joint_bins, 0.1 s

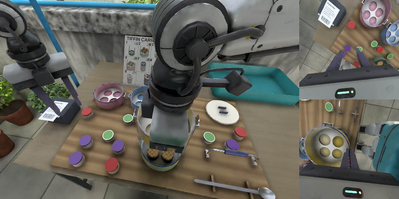R joints 116 16 -92 118 -66 83 13, 289 -8 246, 1 1 -100, -100 5 -1, 3. L joints 103 68 -90 115 -81 99 -91, 397 317 223, 0 0 -100, 67 -74 0, 55. Torso joints 357. Base. Camera 150 9 547, 69 8 -72, 11 -99 0

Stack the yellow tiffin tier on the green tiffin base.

124 127 121 131 120 122 130 1 128 128 128 128 128 128 128 111 128 128 128 128
